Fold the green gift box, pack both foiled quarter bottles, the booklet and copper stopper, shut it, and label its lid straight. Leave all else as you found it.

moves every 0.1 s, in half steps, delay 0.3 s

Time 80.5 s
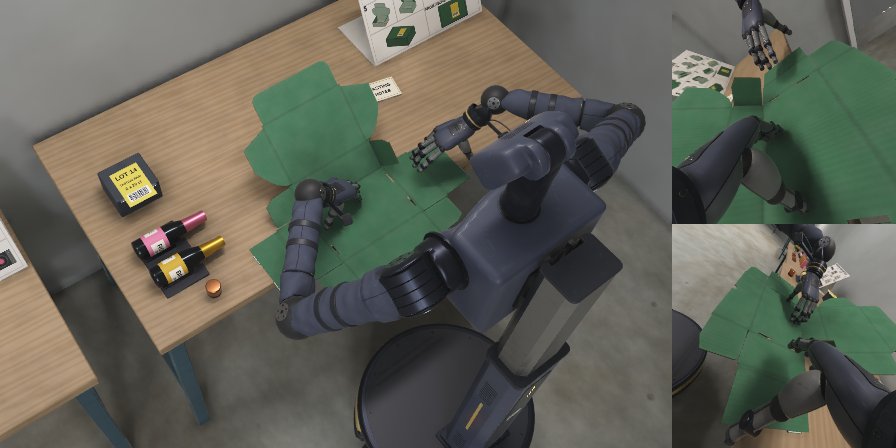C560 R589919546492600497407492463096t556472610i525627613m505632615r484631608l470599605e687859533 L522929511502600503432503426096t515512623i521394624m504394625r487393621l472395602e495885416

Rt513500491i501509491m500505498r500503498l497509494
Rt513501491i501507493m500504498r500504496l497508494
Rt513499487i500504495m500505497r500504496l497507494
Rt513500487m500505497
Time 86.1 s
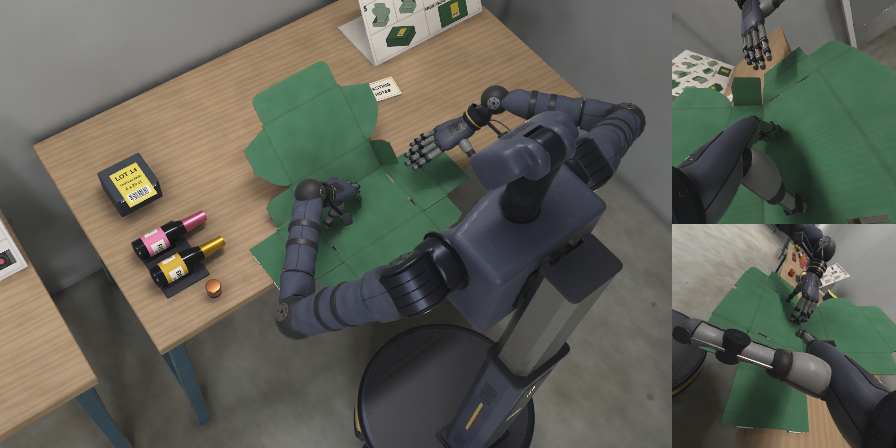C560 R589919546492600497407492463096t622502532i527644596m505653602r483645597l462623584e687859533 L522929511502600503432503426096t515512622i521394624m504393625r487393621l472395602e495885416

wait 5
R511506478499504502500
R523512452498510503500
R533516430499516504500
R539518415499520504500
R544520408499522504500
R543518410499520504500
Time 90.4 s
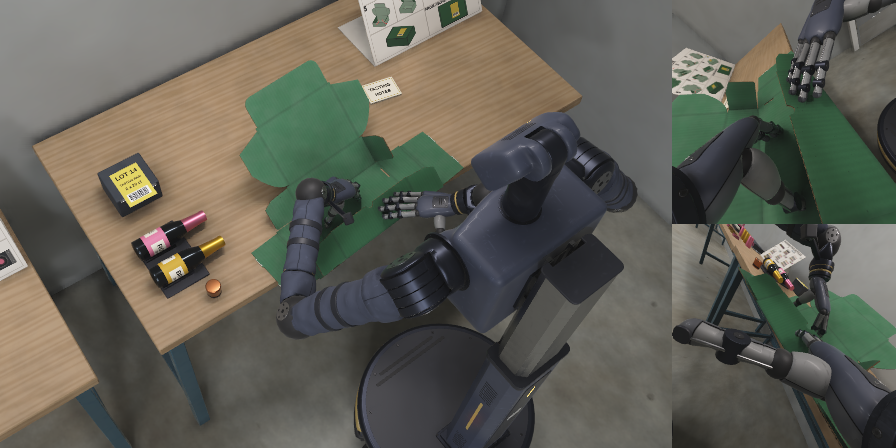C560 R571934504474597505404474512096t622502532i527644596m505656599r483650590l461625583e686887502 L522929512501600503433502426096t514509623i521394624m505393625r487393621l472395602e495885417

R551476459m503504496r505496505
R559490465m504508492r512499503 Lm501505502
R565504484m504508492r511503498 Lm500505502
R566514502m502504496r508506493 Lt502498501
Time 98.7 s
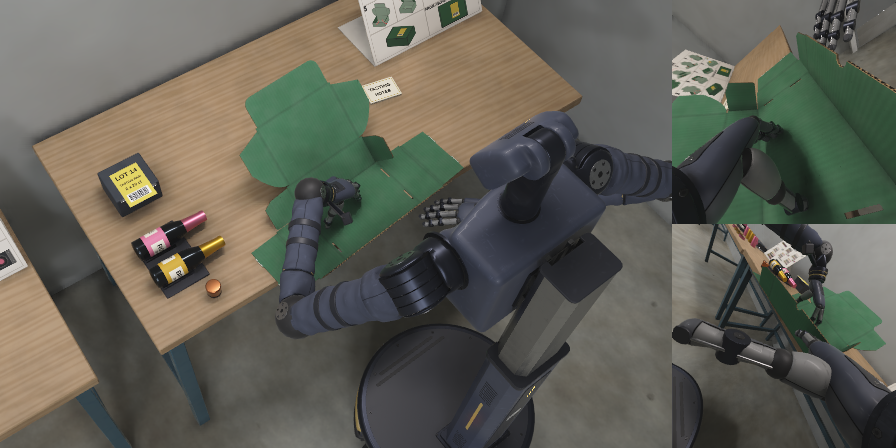C560 R596930496478597503404478514096t622502532i527644596m504653602r482645597l462623585e707866497 L522929512501600502432503426096t516510622i521394624m504394625r487393621l472395602e495885417

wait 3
Rt495492520i497487514m500473519r504474520l505491510
Rt478483550i494465527m500456523r505463524l509485515
Rt452481569m500462517l508486513
Rt424489565i497479513m500479506r502484507
Rt418501542i499491504m500492501l502496503
Rl501496503
Rl501497502
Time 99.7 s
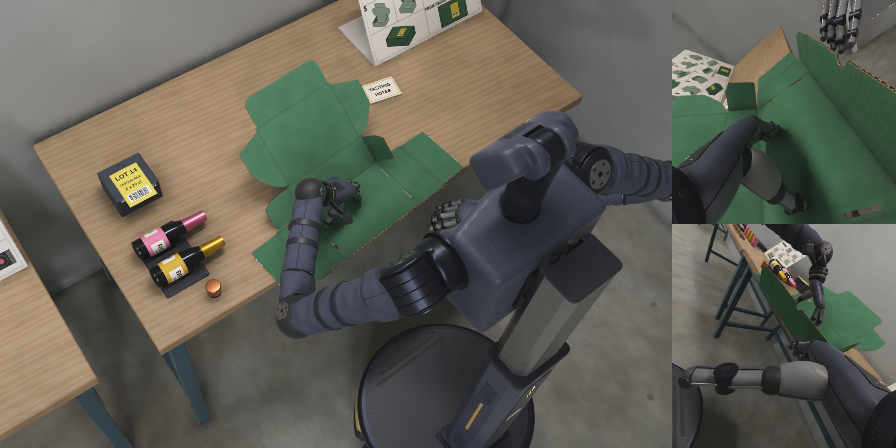C560 R596930496478597503404478514096t590483593i521611622m504612624r487610621l470609599e707866497 L522929512501600502432503426096t516510622i521394624m504394625r487393621l472395602e495885417

Rt491502501
Rt494501500
hold
hold
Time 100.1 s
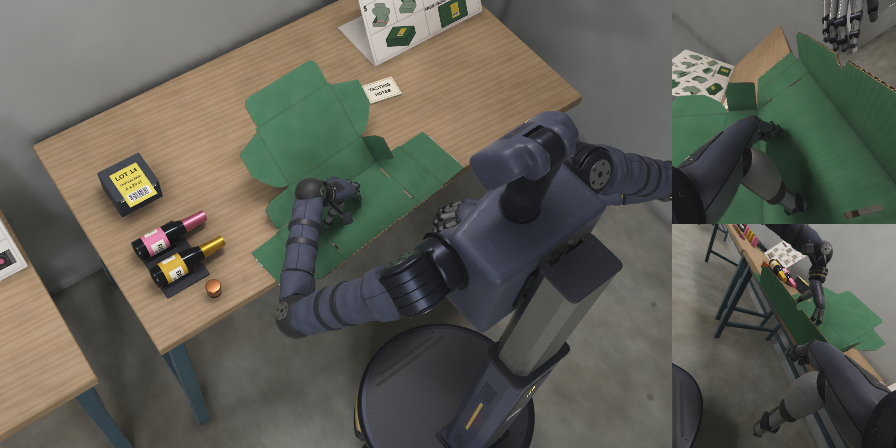C560 R596930496478597503404478514096t520487623i521606624m504606625r488607622l471604603e707866497 L522929512501600502432503426096t516510622i521394624m504394625r487393621l472395602e495885417

hold
R508502513500498497500t500507501i500496501m500495500r500496500l500496502
R515504524499496494500t500515501i500488501m500487500r500488500l500490505
R518504529499496492500t500515501i500487501m500487500l500489505
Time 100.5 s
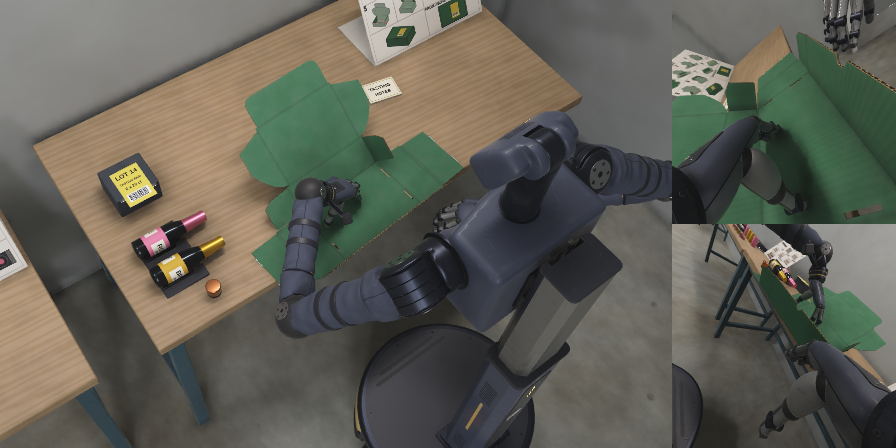C560 R596930496478597503404478514096t515488623i521606624m504606625r488607622l472602603e707866497 L522929512501600502432503426096t516510622i521394624m504394625r487393621l472395602e495885417

R520504530499496492500t500510501i500488500m500487500r500490499l500490503
R520504530499496492500t500507501i500490500m500489501r500489500l500495501
R520504530499496492500i500496500m500495501r500490500l500497500
R521504528499496492500i500496500m500496500r500495500
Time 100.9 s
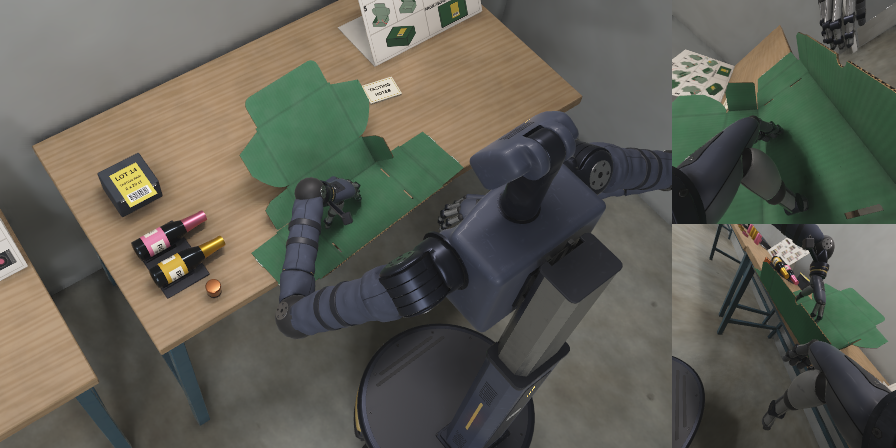C560 R600930501482598502402482512077t515501624i521593625m504594625r488596622l472592608e708860505 L522929512501600502432503426096t516510622i521394624m504394625r487393621l472395602e495885417

R520504530499496494500t500496499r500498500
R520504527499496494500t500510500i500491500m500494499r500499500
R516502525499496494500t500503500i500499500m500499500
R509502514499498494500t500503500
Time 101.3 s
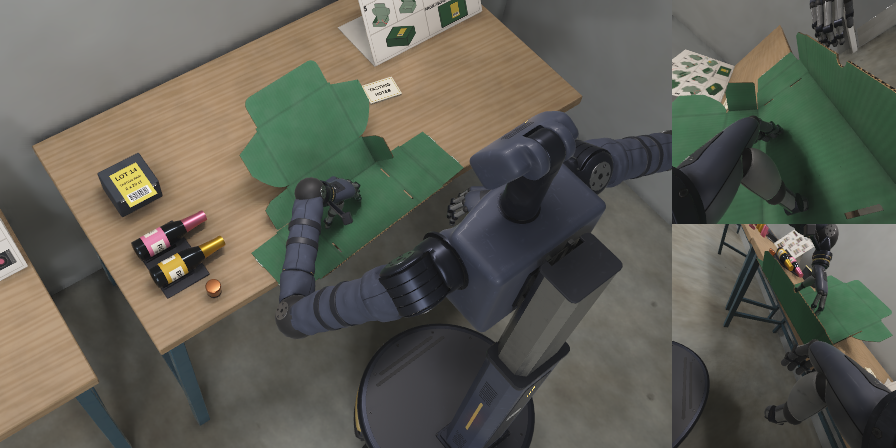C560 R605931507488599501401488509064t515506625i521586625m504586626r488586622l472587609e707852513 L522929512501600502432503426096t516510622i521394624m504394625r487393621l472395602e495885417

hold
R499500502
hold
hold
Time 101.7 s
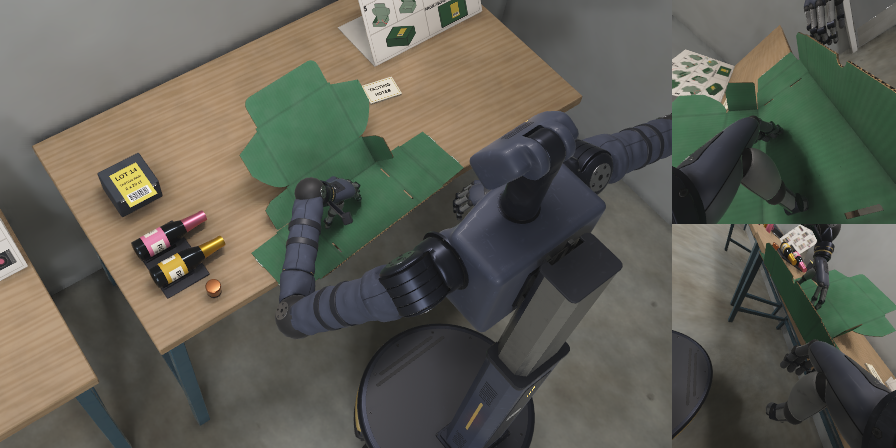C560 R609932511492600501401492507059t515510625i521583626m504584625r488585622l472587609e707848517 L522929512501600502432503426096t516510622i521394624m504394625r487393621l472395602e495885417

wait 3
R487496520 Lm499504502
R475488539
R466480555
R460474563
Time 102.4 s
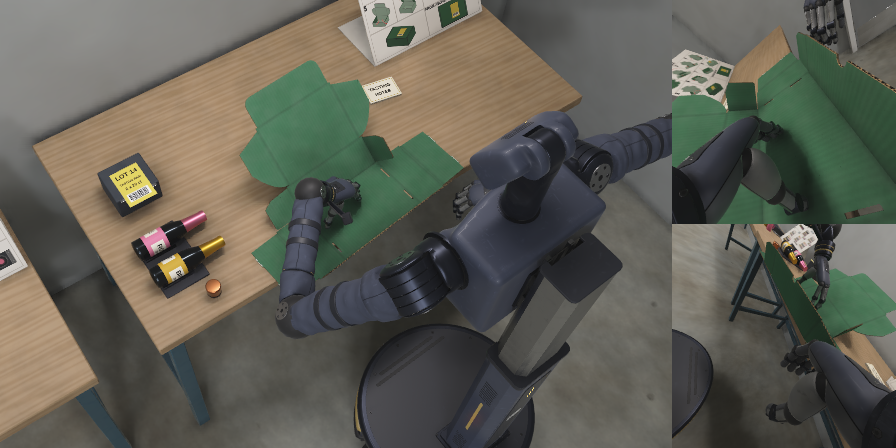C560 R608931512492600501401492507060t515509625i521584625m504584625r488585622l472587609e706848518 L522929512501600503432503426096t516510622i521394624m504393625r487393621l472395602e495885417

R451472561
R443472555 Lm499504501
R433470542
R428474526
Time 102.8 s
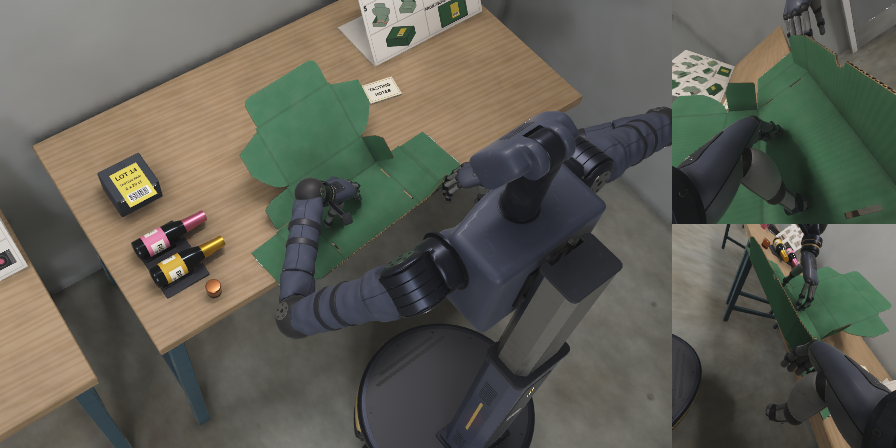C560 R599926525492600500401492507060t515509625i521584625m504584625r488584622l472587609e701850524 L522929512501600503432503427096t516510622i521394624m504394626r487393621l472395602e495885417

R424480505m499501500 Lm500504501
R421484488500496500500
R434492478500486500500m499502500
R450498473502476501500m500501500
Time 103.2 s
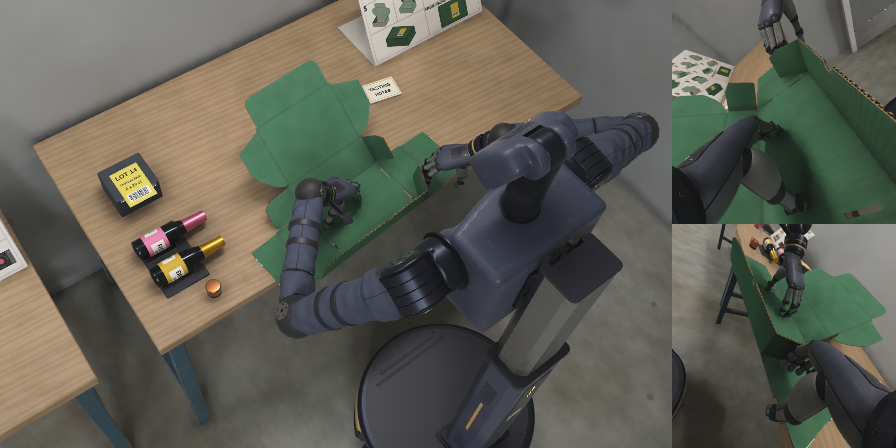C560 R584920530492600500401492507059t515509625i521584625m504583625r488585622l472587609e690863527 L522929512501600502432503427096t516510622i521394624m504394625r487393621l472395602e495885417

R468502476500472500500i501501500
R479504482500472500500
R486504485499472502500
R489506484499474502500i501502500
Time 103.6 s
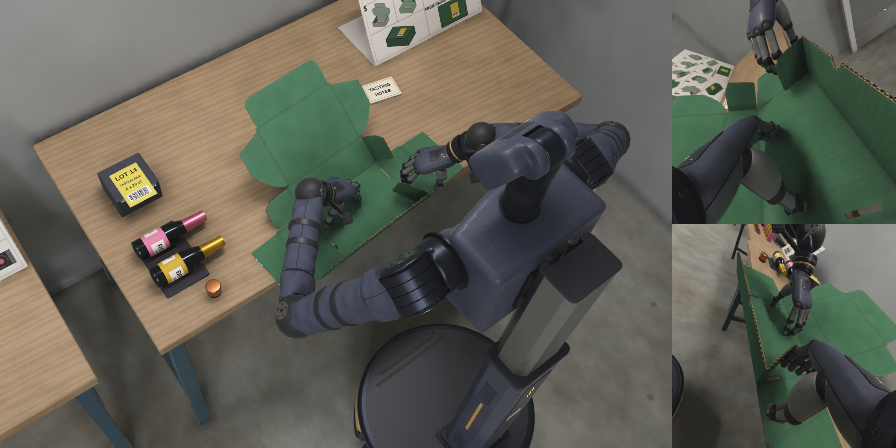C560 R573919525492600499401492491060t515509625i521583626m504585625r488585622l472587609e679871530 L522929512501600502432503427096t516510622i521394624m504394625r487393621l472395602e495885417

R491506488500476500500
R496504492498480499500
R498504493498482499500
R496506492500482500500i500501500
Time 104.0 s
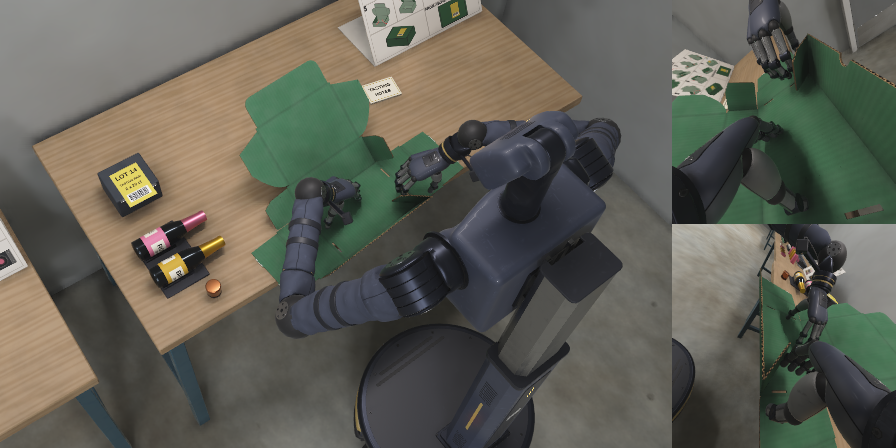C560 R570920521492600497405491469060t515509625i522584626m504585625r488585622l472587609e675871532 L522929512501600502432503426096t516510622i521394624m504394625r487393621l472395602e495885417

R496506492500480500500
R498504493500482500500 Lm500505502
R498504493500484500500
R498504493498486499500
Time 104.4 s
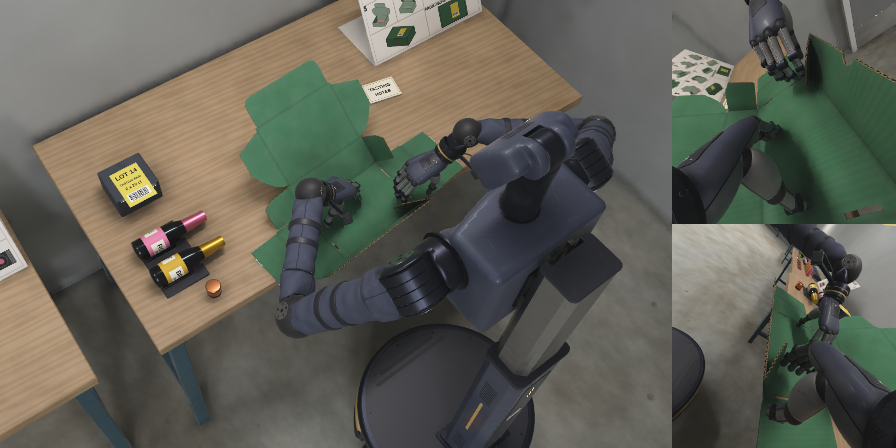C560 R570921519492600496410491458060t515509625i521584626m504585625r488585622l472587609e673871534 L522929512501600502432503426096t516510622i521394624m504394625r487393621l472395602e495885417

R500502497498492499500
hold
R499500504500506500500
R500498510500514500500i499500500
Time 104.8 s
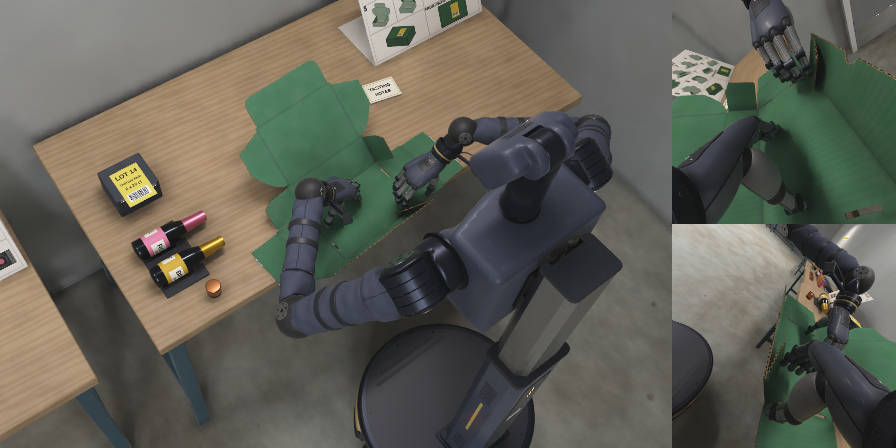C560 R570921518493600495414491449060t515509625i521585626m504585625r488585622l472587609e671872534 L522929512501600502432503426096t516510622i521394624m504394625r487393621l472395602e495885417

R500498513500520500500
R503498512500522500500
R503498512500522500500
R500496513500520500500i501499499
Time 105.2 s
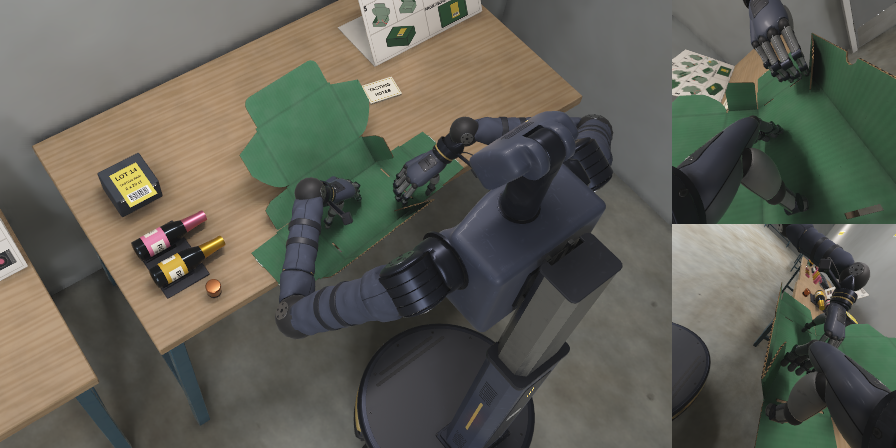C560 R570921519492600496410491457061t515509625i520585625m504585625r488585622l472587609e673871534 L522929512501600502432503426096t516510622i521394624m504394625r487393621l472395602e495885417

R500496513500520500500
R502498514500522500500 Lm499504502
R505498514500522500500
R508498513500520500500
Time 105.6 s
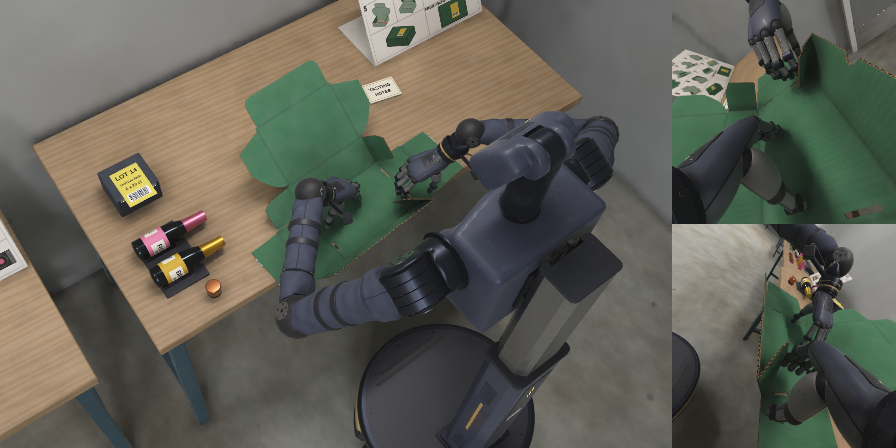C560 R570920522492600497404491472060t515509625i521584625m504585625r488585622l472587609e676871532 L522929512501600503432503426096t516510622i521394624m504394625r487393621l472395602e495885417

R509498512500518500500i500500501
R510500513500518500500
R512500514501518498500
R514500515501518498500
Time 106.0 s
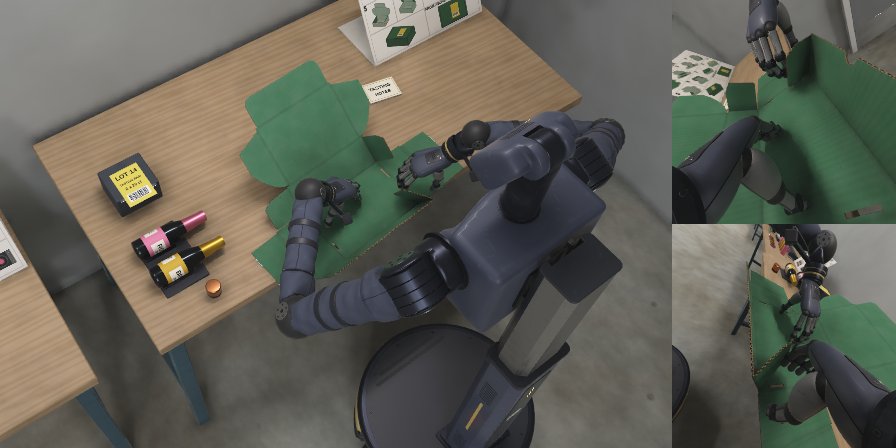C560 R572919525491600499401491488060t515509625i521584625m504585625r488585622l472587609e679870530 L522929512501600503432503427096t516510622i521394624m504394626r487393621l472395602e495885417

R522502517500516500500
R533504523500514500500 Lm500504501
R538504523498510499500
R533504520498506499500
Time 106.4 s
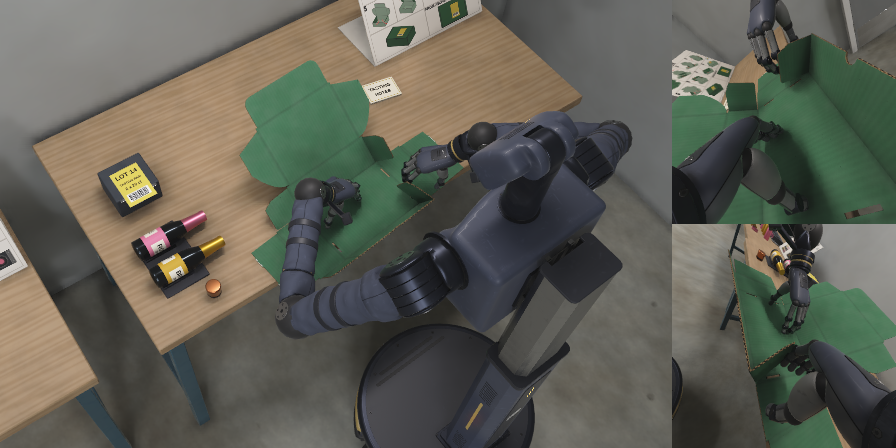C560 R576919528491600500400491501060t515509625i521584625m504585625r488585622l472587609e684869528 L522929512502600503432503427096t516510622i521394624m504394626r487393621l472395602e495885417

R518502513
hold
hold
hold
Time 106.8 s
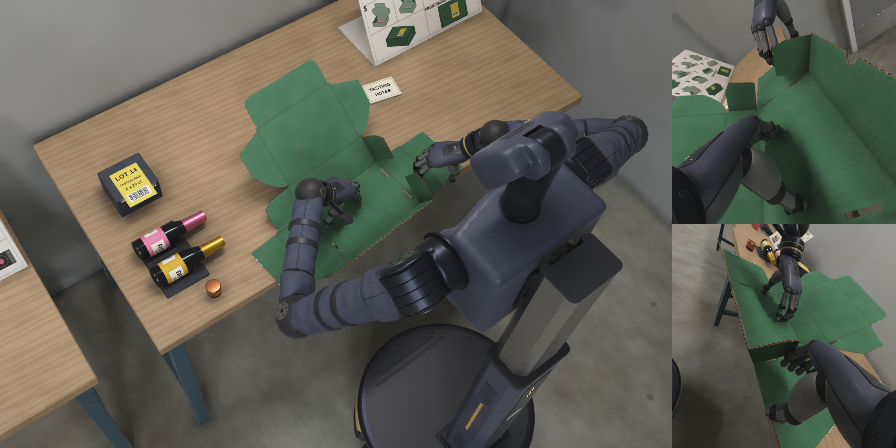C560 R583919532491600500401491507060t515509625i521584625m504585625r488585622l472587609e690863528 L522929512501600503432503427096t516510622i521394624m504394625r487393621l472395602e495885417

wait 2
Lt502498500
R495490504t500491500i500509500m500509500r500509500l500508498 L496512495494496501500t500483503i500508501m500510500r500509500l500506504
R486468509t500482499i500518500m500517500r500517500l500514495 L492494494494490501500t499481503i500512501m500512500r500512500l500509505
R469456512500490500500t500480498i500520499m500520500r500519500l500515494 L478480483498492499500t499482502i500513500r500512500
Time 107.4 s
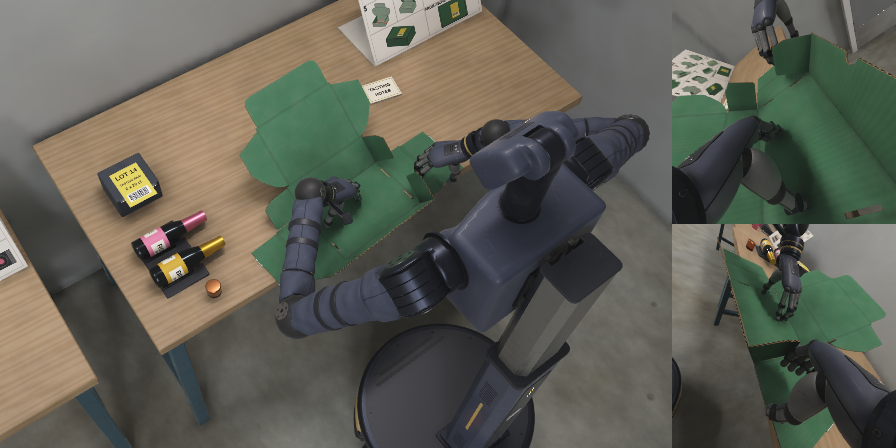C560 R583919532492600500401492507060t515509625i521584625m504585625r488585622l472587609e690863528 L522929512501600503432503426096t516510622i521394624m504394625r487393621l472395602e495885417

R448456509501476498500l500510495 L456474462506500495500t499495500i500511500m500512500r500512500l500507503
R437458507501468496500r500506499 L441480443509508492500t500501500i500505500m500511500r500511500l500510503
R434460505501466496500 L431486435509510492500t500499500i500506500m500505500r500505500
R434464505501466496500 L428492436508508493500t500501500i501500500r500503500
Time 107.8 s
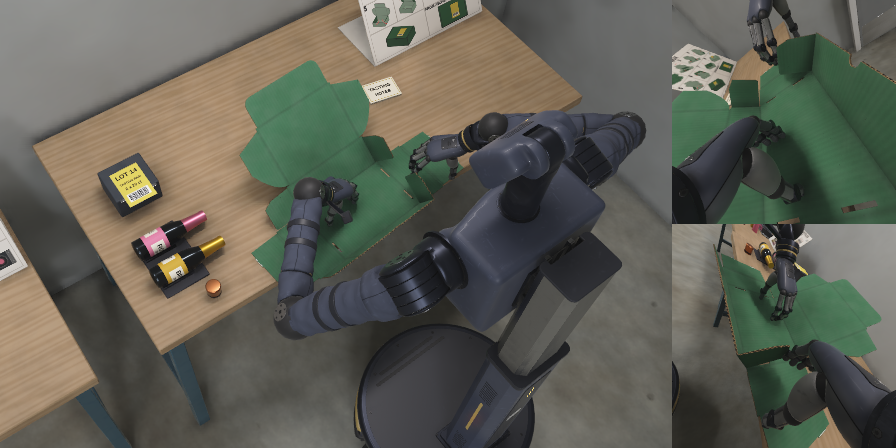C560 R578913534492600500400492501096t515491624i521604625m504603626r488603622l472602604e683864532 L519926509502600502435503424070t515492625i521408625m504405625r487406621l472404606e492883411

R434468505501466496500r500501500 L429494439506506492500t500487499i500507500m500502500
R428478496500466497500 L429496439505504494500t500498500i500502500
R420494483501466498500 L427498437504504495500t500492500i500506500m500504500
R424518475501470498500 L427498437504504495500t500504500i500499500m500501500
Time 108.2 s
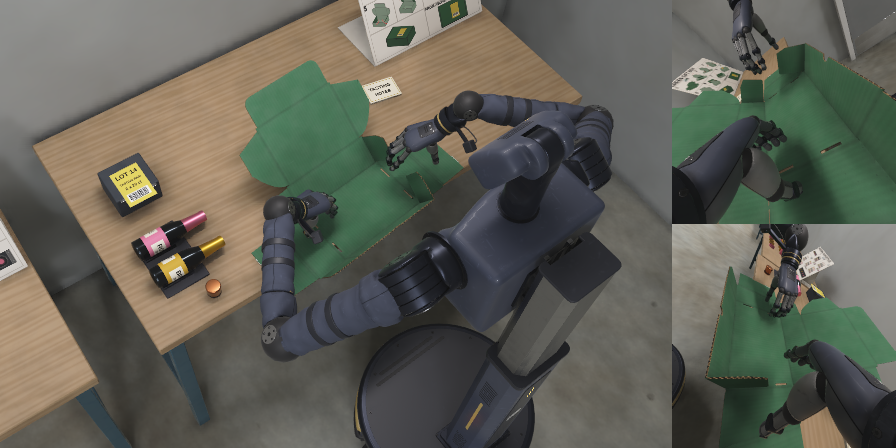C560 R563904535496600499403495475096t515488623i521604625m504606625r488606621l473602603e664868540 L504923495508599509431512429065t515493625i521414625m504412625r487414621l472413609e487877396

R435546476500478500500 L427496437504504495500
R455566483500486500500 L437496445504504495500
R478578493501494498500 L453498459502502497500
R491580498 L472498477t500501500i500499500
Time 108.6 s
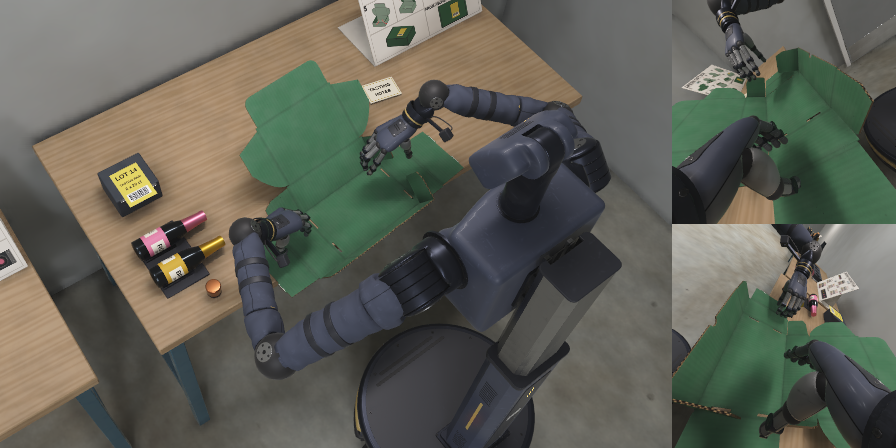C560 R547905531498600498412497452096t515488623i521604625m504606625r488607621l473602603e644872542 L487922481513598512429518431056t515487625i521418625m504416625r487415621l472413609e485871386

R496574499 L490500490500500500500
R497562500503500500500
R498548499
R500530500
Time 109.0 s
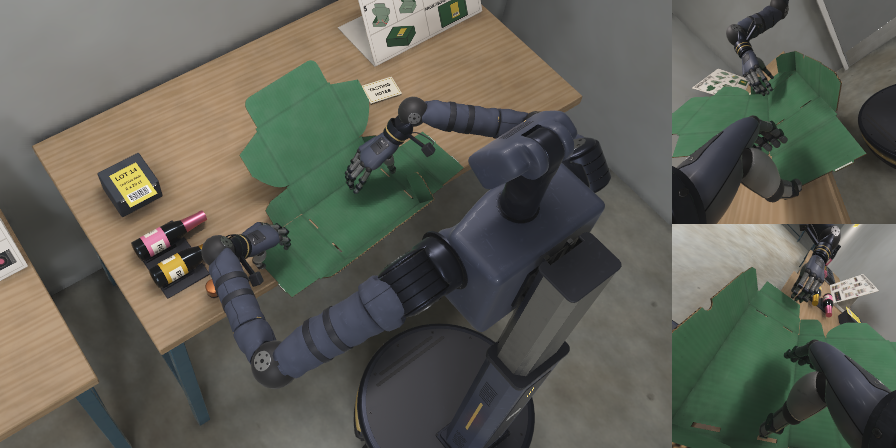C560 R542922529499600498414498448096t515488623i521604625m504606625r488607621l473602603e640878538 L478921474515598514429520433059t515490624i521416625m504416625r487415621l472413609e485869383

hold
hold
hold
R503518500
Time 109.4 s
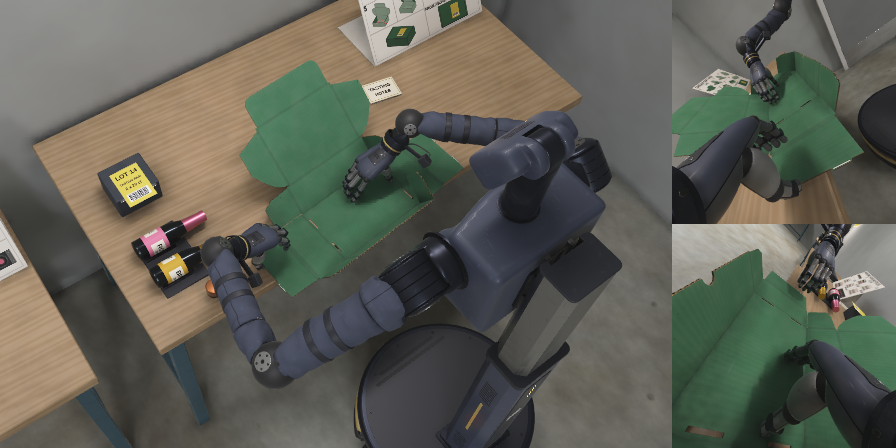C560 R541929529497600499415497448096t515487623i521604625m504606625r488607621l473602603e639879536 L479921473515598514429520433060t515490624i521416625m504416625r487415621l472413609e485869383

hold
Rt500501500 L498502503
hold
hold
Rt501502501m499502502
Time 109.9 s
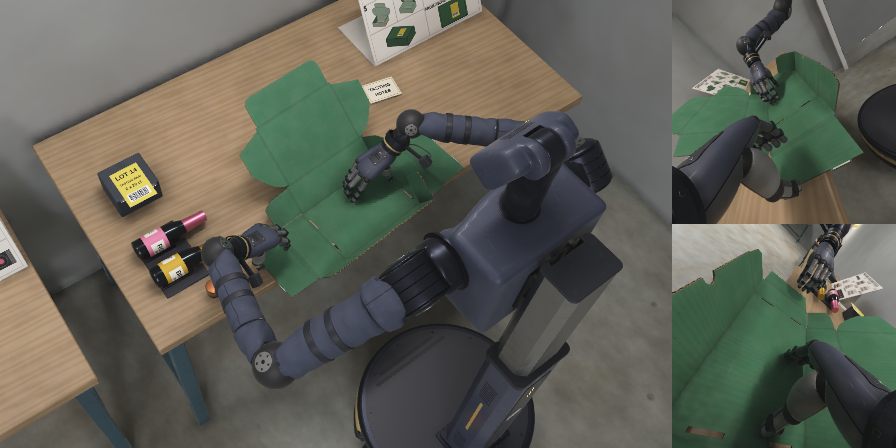C560 R541929529497600499415497448096t515487623i521604625m504606625r488607621l473602603e639880536 L478921474515598514429520433060t515490624i521416625m504416625r487415621l472413609e485870384

hold
Rt501503501
hold
Lt511512500i500491500m500490500r500490500l501496499
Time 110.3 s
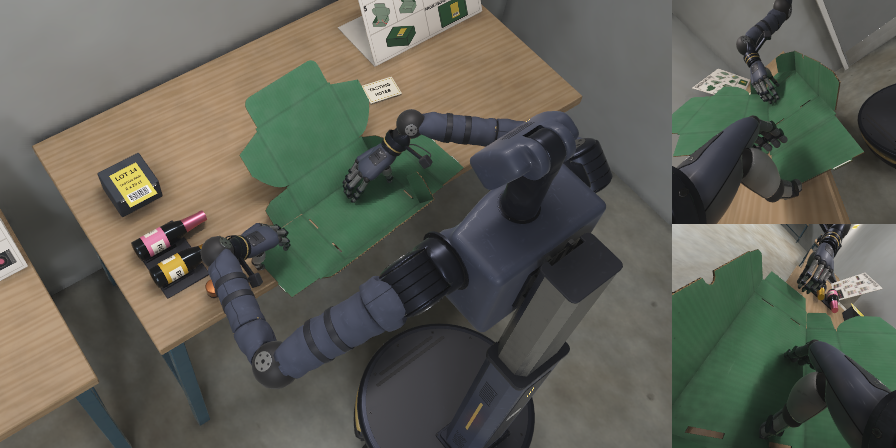C560 R541929529497600499415497448096t515487623i521604625m504605625r488607621l473603603e640880536 L478921474515598514429520433060t515490624i521416625m504416625r487415621l472413609e485870384

Lt514516500m500485500r500485499l500487495
Rm498503500 Lt513521498i501485498m500485500r499485498l499487495
Lt513522494i502485497m500484499r498485497l497490496
Lt513522490i503485496m500484497r498485496l495492496
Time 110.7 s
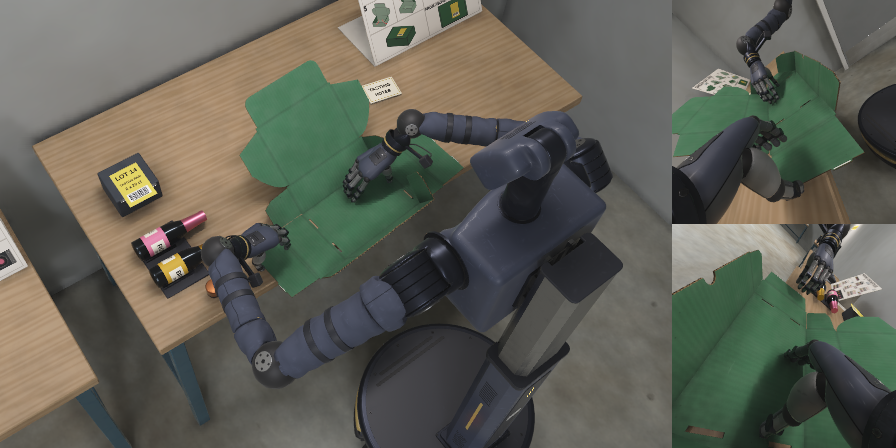C560 R541929529496600499415496448096t515487623i521604625m504606626r488607621l473603603e640880536 L478921474515598514429520433077t524500625i521409626m504407626r487406622l473408608e485870384

Rt501503500 Lt514519488i502485495m500484496r498485495l496494496
Lt515512489i502486494m500485495r499486494
Rt501504501 Lt516506491i501486493m500485494r499486493l498494495
Rt501505501 Lt514502493i501486492m500485493r499486492l497491494
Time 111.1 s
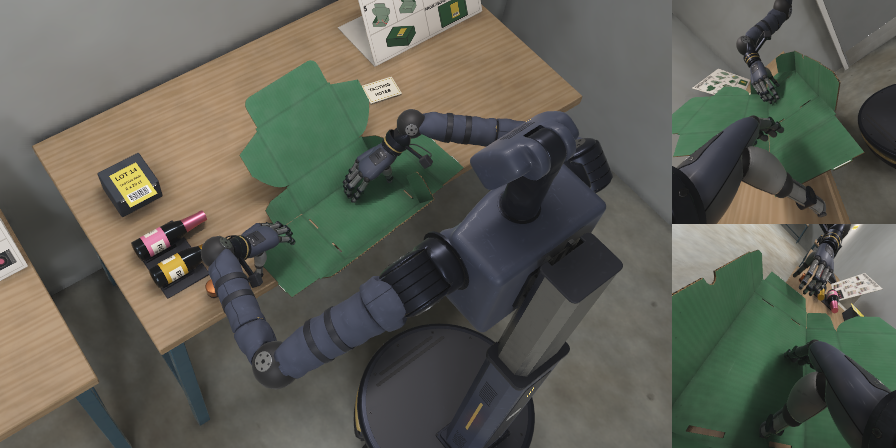C560 R541929529497600499415497448096t515487623i521604625m504606625r488607621l472603603e640880536 L478921474515598514429520433096t540526615i524390621m504387623r485387617l468395602e485870384

Lt511500495i501487491m500486492r499488492l497491493
Lt512499494i501488491m500489494r499491494l498492493
Lt510499496i501490491m501493496r499494496l499496496
Rt502504501 Lt508499497i501490491m501495498r500496498
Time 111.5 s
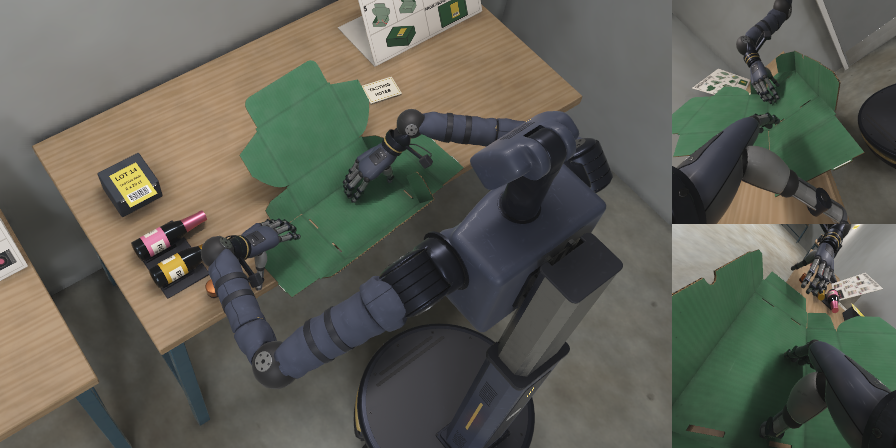C560 R541929530497600499415497448096t515488622i521604625m504607625r488607621l472603603e640879536 L478921474515598514429520433096t558532606i525372612m504368615r484369608l465385595e485870384

Lt509499495i501491491m500496498r500496498l499496496
Rt502504501 Lt513500490m500496498r500496497l499496496
R501518498499502494500 Lt512500490m500496498r499496497l499496496
L493502502t512498491m500496498r499496496l498497496
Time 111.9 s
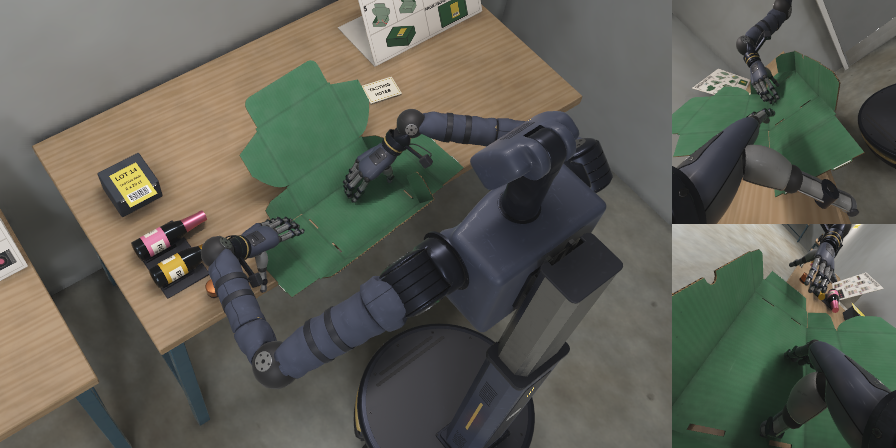C560 R541929530497600499415497448096t515488622i521604625m504607625r488607621l472603603e640879536 L478921474515598514429520433096t571527602i526359600m505359610r483362603l464382592e485870384

L476506509495502504500t510497492m500496498r500496497l498497496
Rm498501501 L454510515491504508500t509497492m500496497r500497497l498497496
L430514523488506513500t510497491m500496497
L415516526484506518500m500496497l499497496
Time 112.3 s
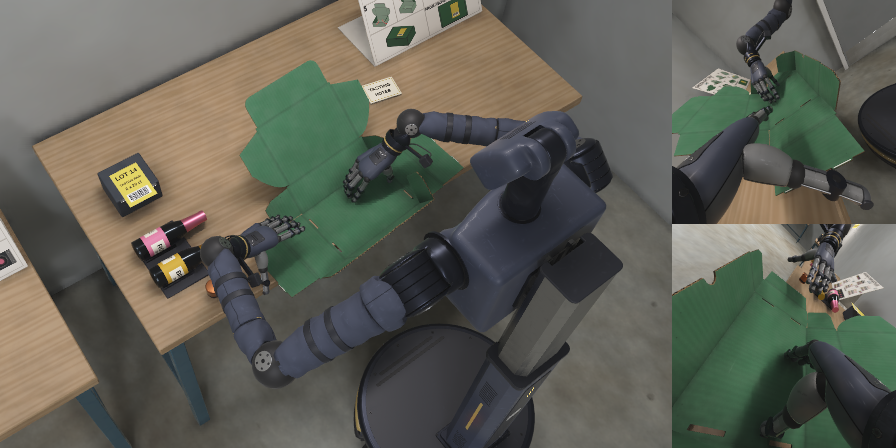C560 R541929530497600499415497448096t515488622i521604625m504607625r488607621l472603603e640879536 L476922474514598513428518433096t587525590i527356597m504354608r482357599l462379588e484870386

L412518531483506520500t506498493m500497497l499497496
L415522533484506518500t508498488m500497497
L438534546489504512500t508498488m500498498
L468544559495502506500t506498493
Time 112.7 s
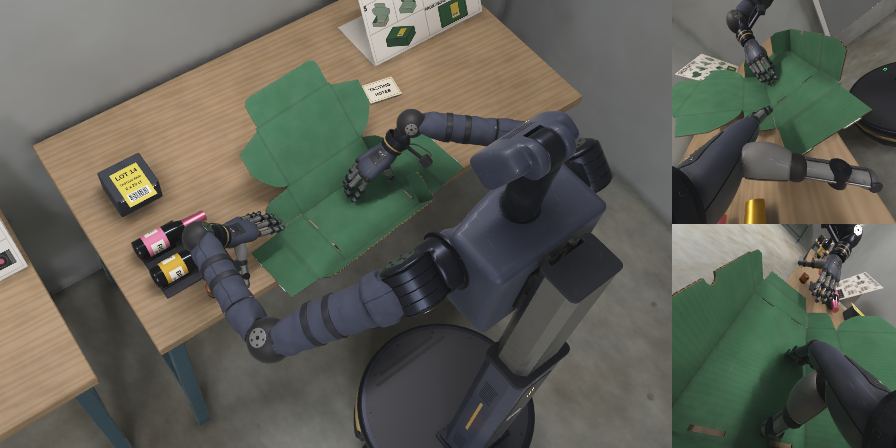C560 R541929530497600499415497448096t515488622i521604625m504607625r488607621l472603603e640879536 L459925479502600501424503435096t597520582i527356597m504349604r483355597l461376585e480869402

L508530556t505498494
Rm499501501 L539504542t505497491
L547478508503496500500t506499486
Rt502504501 L545460474505494496500t507497485i500500499
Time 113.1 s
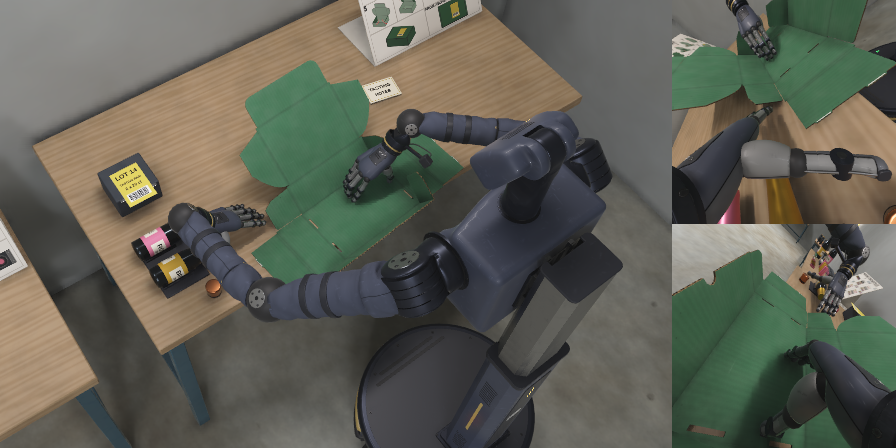C560 R541929530497600499415497448096t515488622i521604625m504607625r488607621l472603603e640879536 L453931491497600496423495437096t607513571i527356597m504347602r483355597l461375583e481868421

L552460461510492490500i501497496e497502408
L563470470513490482500t505495490i502496494
Rm498501501 L569480492513490482500t505496486
L571484516510492487500t505495484i502499497
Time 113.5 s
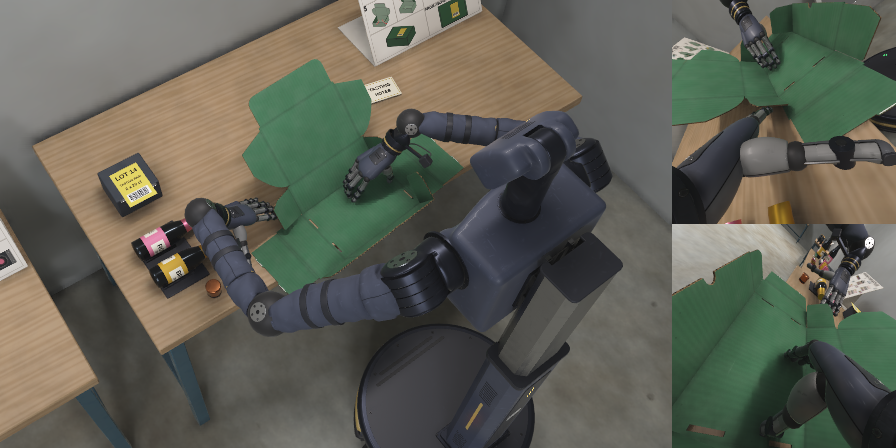C560 R541929530497600499414497448096t515489622i521604625m504607625r488607621l472603603e640879536 L463924487499600500425500433096t615509557i526357597m504347602r483355597l461375583e481870406

L561484539502494497500t503496483i502500500l500500501
L543486550495496504500t502500484i500502503
L507494540498502499500i499502504m500498498l501501501
L470502523506508492500m500497496l501501502
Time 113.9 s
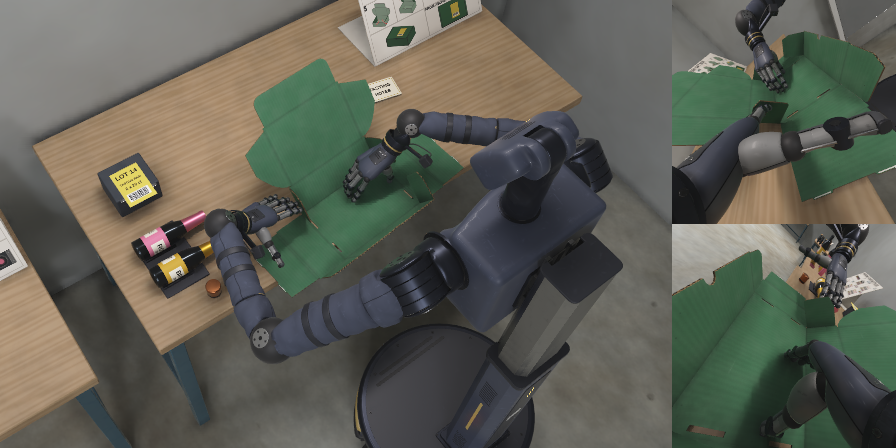C560 R541929529497600499414497448096t515489622i521604625m504606625r488607621l472603603e640879536 L479920489507600507430509429096t621498542i528354593m504348603r483355597l461375583e483872398

L456506509510510490500i499501501m499496495
L456508502509510492500t499504498
L472506501505506494500m499498498l500500499
Lm499501502l499499498
